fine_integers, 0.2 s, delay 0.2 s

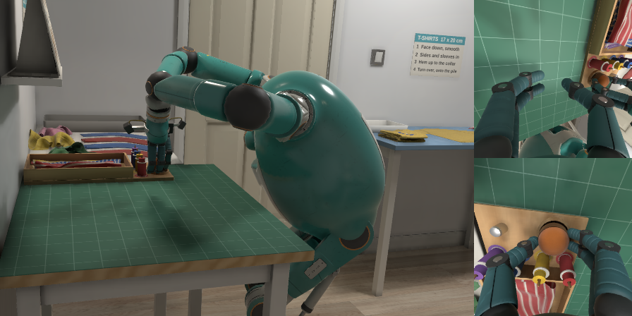R 442 29 45, 0 0 -100, -49 87 0, 43, tips 0 -30 145, 12 29 147, -12 29 147. L 427 237 90, 13 -38 -92, 30 -86 40, 26, tips 0 22 145, 12 -21 146, -12 -21 146. Base. Camera 207 1540 412, 0 -98 -22, -100 -1 6
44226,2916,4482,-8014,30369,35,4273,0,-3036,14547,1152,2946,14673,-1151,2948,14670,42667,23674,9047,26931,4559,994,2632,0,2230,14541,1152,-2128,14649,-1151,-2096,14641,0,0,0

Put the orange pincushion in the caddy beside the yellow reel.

44182,2999,3735,-8013,30359,37,2781,0,-2200,14398,1152,2185,14581,-1152,2278,14560,42664,23674,9057,26933,4559,992,2648,0,2240,14539,1151,-2139,14644,-1151,-2018,14631,-10,12,1
